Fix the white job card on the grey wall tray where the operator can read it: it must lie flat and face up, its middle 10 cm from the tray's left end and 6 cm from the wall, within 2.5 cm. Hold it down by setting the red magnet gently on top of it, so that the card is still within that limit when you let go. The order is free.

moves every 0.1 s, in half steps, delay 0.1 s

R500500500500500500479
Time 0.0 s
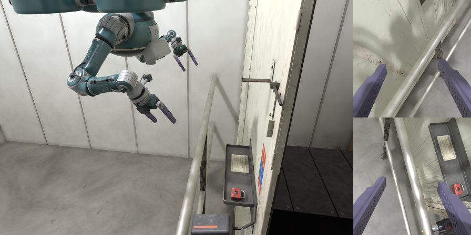C527 R485611463545582536583477449080e411571470 L519608627548572449414525455080e446585631

R513498502502504499500
R534496504505512497500
R561494507510522497500
R582492511511530496500
R595490513513536495500
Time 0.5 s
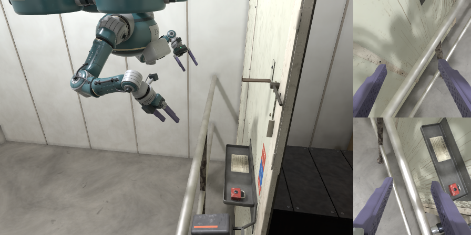C527 R495610465550580534576478438059e416573469 L519608627548572449414525455080e446585631

R599490513515538494500
R601490512515538494500
R600488510515538494500
R598488511515538494500
R598490511515538494500
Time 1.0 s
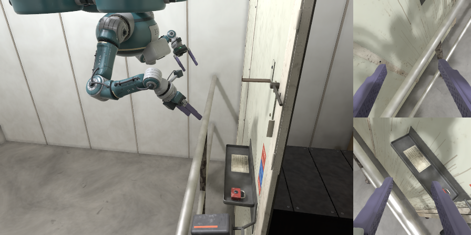C527 R519608468563574526552485416059e430578469 L519608627548572449414525455080e446585631

R600492510514538492500
R597490509514538492500
R598490511515538494500
R598490511515538494500
R597490509513538495500e583510549
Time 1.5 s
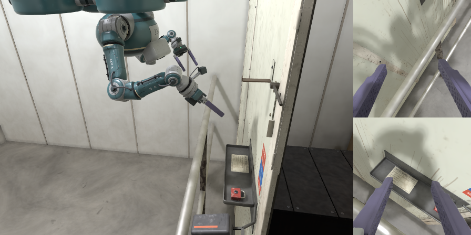C527 R542605471572568514524494403059e448582476 L519608627548572449414525455080e446585631

R597490509513538495500e590508566
R597490509515538494500e593500578
R593492509515536494500e590488582
R581494509511532496500e579480575
R562496508507524496500e560478560
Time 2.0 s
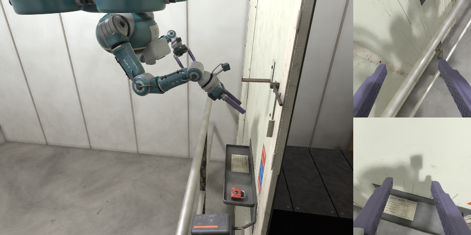C527 R565603473577564500495506400059e469581493 L519608627548572449414525455080e446585631

R536498507505516497500e535484538
R516500504e515492519
hold
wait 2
R500504500 L500502500
R500510500e500510500 L500508500e500510500
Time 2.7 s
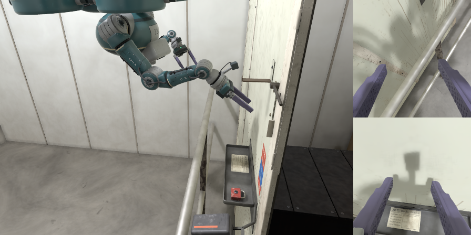C527 R569603474577563496488508401059e473579498 L519608627548572449414525455080e446585631

R500520500e500520500 L500520500e500520500
R497530499e500532500 L500530500e501532502
R499538498e500540500 L500538500e500540500
R500548500e500546500 L500548500e500546500
R501556502e500548500 L500556500e498550497
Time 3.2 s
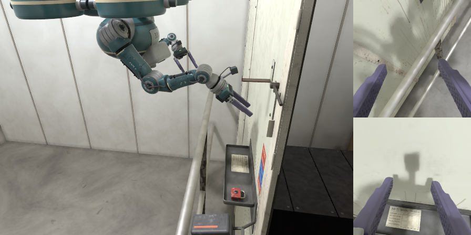C527 R569609474577563496488508401059e473586498 L519615627548572449414525455080e446593630

R500556500e498548501 L500558500e498548497
R500552500e498548501 L500552500e499546498
R500548500e500546500 L500548500e500546500
R500546500e500546500 L500544500e500546500
R500544500e500546500 L500544500e500546500
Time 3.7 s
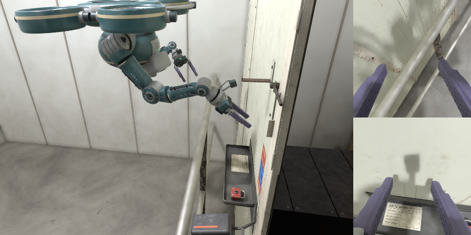C527 R569622474577563496488508401059e473598498 L519627627547572449414525455080e446604630

R500546500e500546500 L500546500e500546500
R500544500e500546500 L500544500e500546500
R500546500e500546500 L500546500e500546500
R500546500e500546500 L500546500e500546500
R500544500e500546500 L500544500e500546500
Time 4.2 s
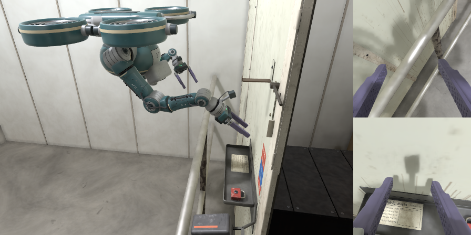C527 R569633474577563496488508401059e473609498 L519638627548572449414525455080e446615630

R500546500e500546500 L500546500e500546500
R500546500e500546500 L500546500e500546500
R500544500e500546500 L500544500e501546502
R500544500e500546500 L500544500e501546502
R500546500e500546500 L500546500e500548500
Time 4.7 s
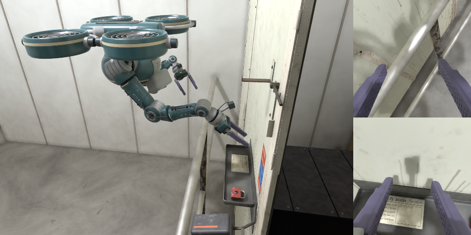C527 R569644474577563496488508401059e473620498 L519649627548572449414525455080e446626630

R500548500e500546500 L500548500e500546500
R500546500e500546500 L500546500e500546500
R500548500e500546500 L500548500e500546500
R500544500e500546500 L500544500e500546500
R500546500e500546500 L500546500e500546500
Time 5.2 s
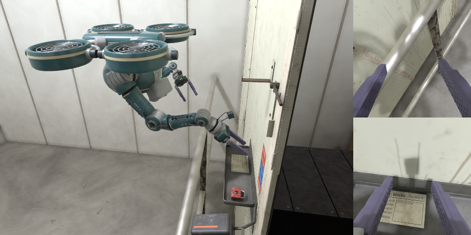C527 R569656474577563496488508401059e473631498 L519662627547572449414525455080e446637630

R500544500e500546500 L500544500e500546500
R500546500e500546500 L500546500e500546500
R500542500e502546499 L500542500e501546502
R500536500e502546499 L500536500e502546503
R500526500e503536498 L500526500e503536505
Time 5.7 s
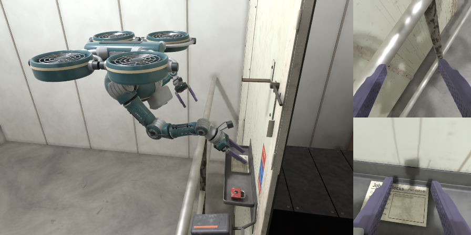C527 R569666474577563496488508401059e473642498 L519671627548572449414525455080e446649630

R500516500e502520499 L500514500e502520503
hold
hold
hold
R485522490501502502500e492508514
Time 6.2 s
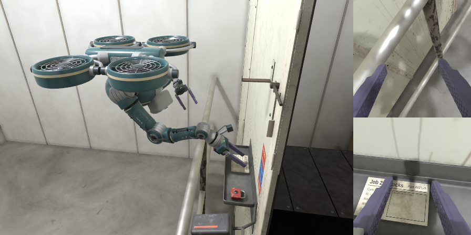C527 R569668474577563496488508401059e473644498 L519674627548572449414525455080e446651631

R472540484501506502500e487514526 L500502500
R474546487e488514528
R489534497e496506521
R499522507498500501500
R504512516
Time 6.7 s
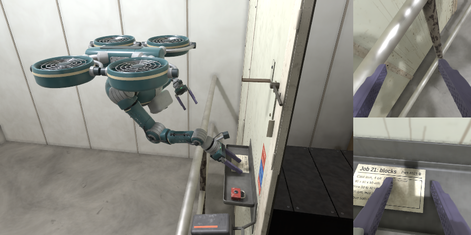C527 R566676473577564494485508401059e472647503 L519674627548572449414525455080e446651631

R506506527
R508502534
R508502539
R506500531
R504494519
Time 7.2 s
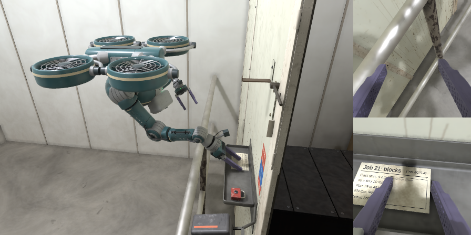C527 R567677479577564493485507401059e472647508 L519674627548572449414525455080e446651631

R501488502
R499472487
R496462477
R497468483
R498486492
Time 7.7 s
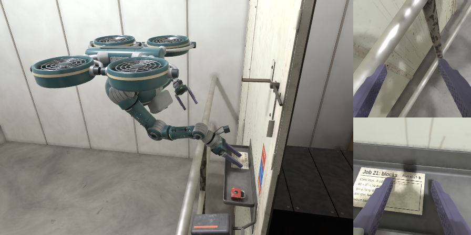C527 R567671477577564494485508401059e473646507 L519674627548572449414525455080e446651631

hold
hold
hold
R499514503500498500500
R499526505500496500500
R499532505500496500500
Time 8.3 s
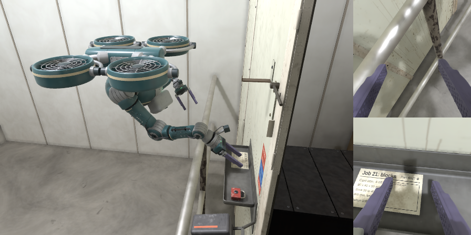C527 R566673478577564495487508401059e473646507 L519674627548572449414525455080e446651631

R501528506
R503520510
R502512512
R501504511
R500502509
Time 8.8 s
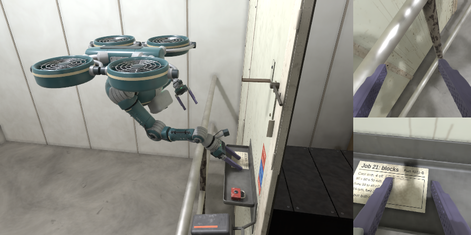C527 R567677479577564495487507401059e472647507 L519674627548572449414525455080e446651631

R502502508
hold
R501496502
R499488498
R497472486
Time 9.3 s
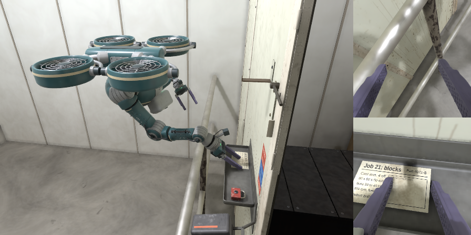C527 R567676480577564495487508401059e472647508 L519674627548572449414525455080e446651631

R496462477
R496470481
Re502500487
R499498498
hold
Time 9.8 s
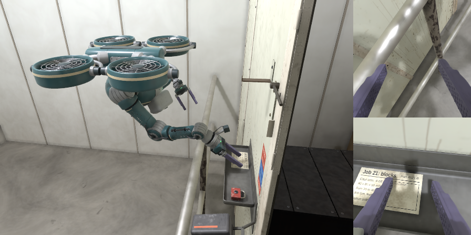C527 R566671477577564495487508401059e473646505 L519674627548572449414525455080e446651631

hold
R502512503
R501524506
R502532508
R501526506
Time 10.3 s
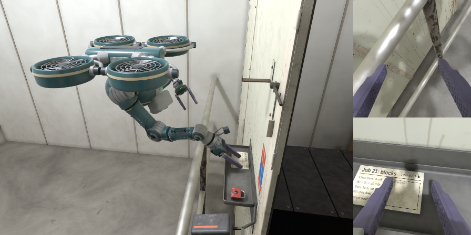C527 R566674478577564495487508401059e472647506 L519674627548572449414525455080e446651631

R503520510
R502512512
R502506512
hold
R501502506
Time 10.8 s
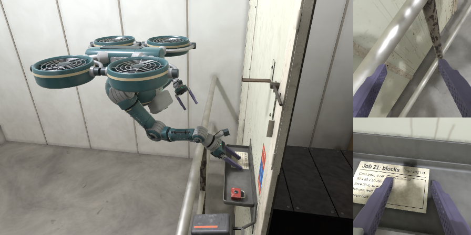C527 R567677480577564495487507401059e472647507 L519674627548572449414525455080e446651631

R501502506
R500496504
R499488498
R497472486
R496462477
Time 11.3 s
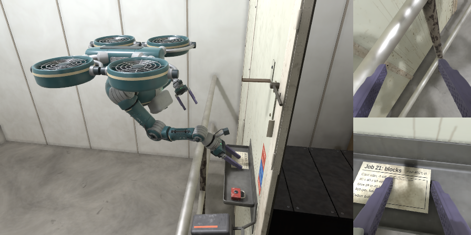C527 R567675480577564495487508401059e472647507 L519674627548572449414525455080e446651631

R496468481
hold
hold
hold
R492496474
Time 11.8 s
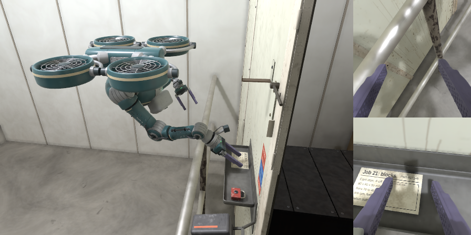C527 R566671477577564495488508401059e473646506 L519674627548572449414525455080e446651631

R484490447498502501500
R473486412496504500500e502494467
R467486394493506499500
R462492386493506499500
R460496382493506499500
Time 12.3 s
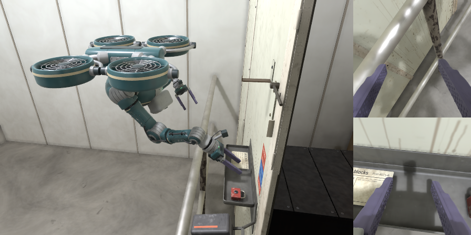C527 R560668455577563490484504401059e473645497 L519674627548572449414525455080e446651631

R460500382494506501500
R463502387496506500500
R471502408496504500500
R478502432496504500500
R489502465
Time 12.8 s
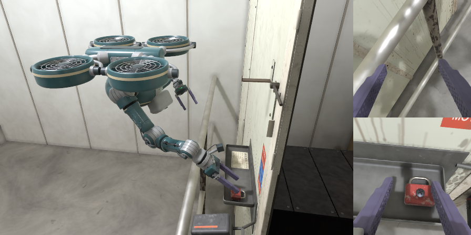C527 R553668433576563486481500402059e471641483 L519674627547572449414525455080e446651631

hold
hold
hold
R505514501
R509530504
R511538503
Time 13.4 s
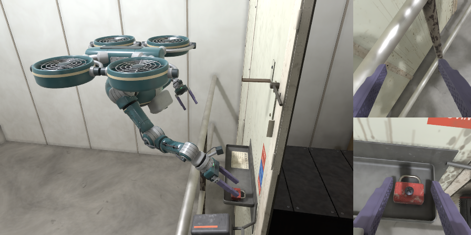C527 R553670432576563485480500402059e471640482 L519674627548572449414525455080e446651631

R512534500
R508524498
R503516498
hold
R500504500
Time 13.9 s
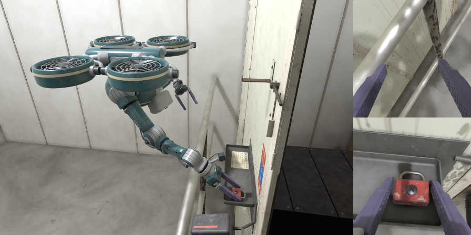C527 R555677432576563485480500402059e472640482 L519674627548572449414525455080e446651631

hold
R500500500500500500482
R500500500
hold
hold
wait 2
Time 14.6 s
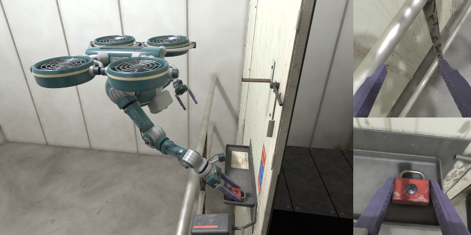C527 R555677432576563485480500402052e472640482 L519674627548572449414525455080e446651631

hold
hold
R503480494
R510442481
R515420487
R518414503
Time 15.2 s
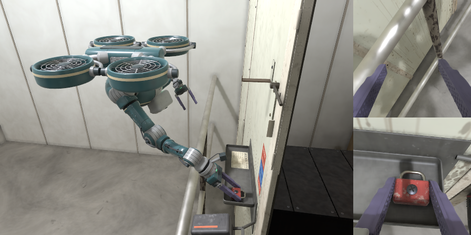C527 R557670430576564484479500402052e474637480 L519674628548572449414525455080e446651631

R508462530
R503494530
hold
R502496499
hold
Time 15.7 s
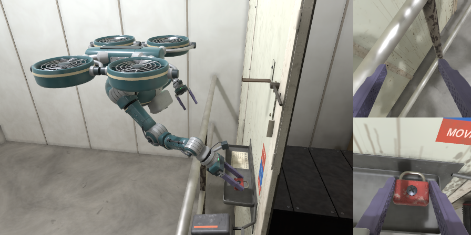C527 R558665434576563485480500402052e475638483 L519674627548572449414525455080e446651631

hold
R507502524e494510510
R513504550e495520528
R520506583500498500500
R526506602
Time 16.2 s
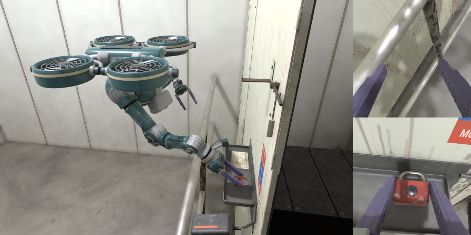C527 R560666445576563485481500402052e474641488 L519674627548572449414525455080e446651631

R528508613
R530508617501496502500
R527508616
R527508611
R526512610500498500500
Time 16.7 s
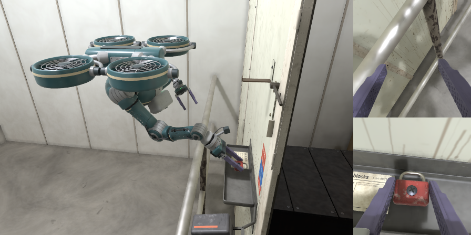C527 R565668470576564486482500402052e474645506 L519674627548572449414525455080e446651631

R524518599e496502553
R517530571500496500500
R509538541
R503532517
R501520506
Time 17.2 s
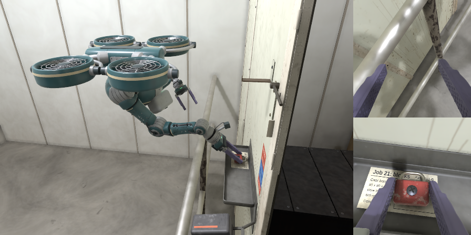C527 R569675486576564487484500401052e473645514 L519674627548572449414525455080e446651631

R500510500
R499510498
hold
hold
hold
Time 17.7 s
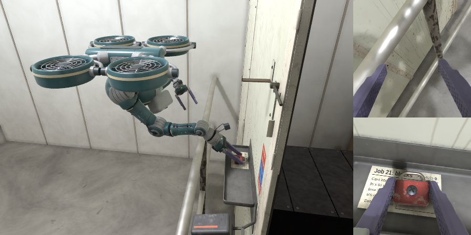C527 R569675485576564488484500401052e473646514 L519674627548572449414525455080e446651631

R500500500500500500500
hold
hold
hold
R500500500500500500517
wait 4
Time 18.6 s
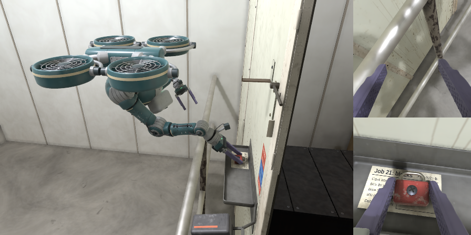C527 R569675486576564488484500401063e473645514 L519674627548572449414525455080e446651631

hold
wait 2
R496496500
R488488500501502502500
R478472501e487508498
R464454505e480514497
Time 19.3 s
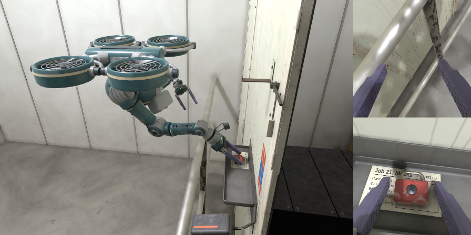C527 R568674486576564487483500401069e472646515 L519674627548572449414525455080e446651631

R449440508e475518500
R440434511e473518506
R439438514e475516500
R450452510e481510499
R467470507
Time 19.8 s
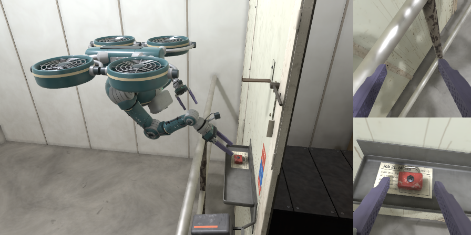C527 R554659488576564487483500401069e466650515 L519674627547572449414525455080e446651631

R485484502
hold
hold
R500500500
hold
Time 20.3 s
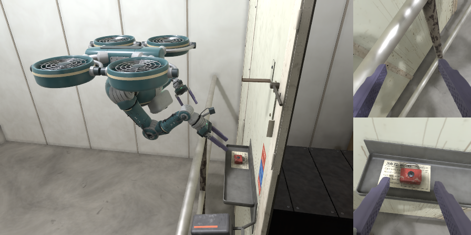C527 R552657488576564487483500401069e465650515 L519674627548572449414525455080e446651631

hold
hold
hold
hold
hold
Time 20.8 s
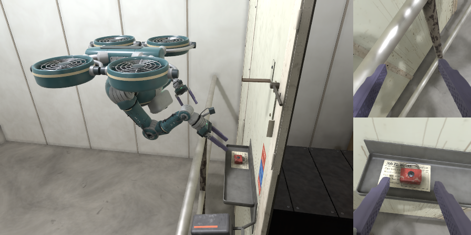C527 R552657488576564487483500401069e465650515 L519674627548572449414525455080e446651631

done
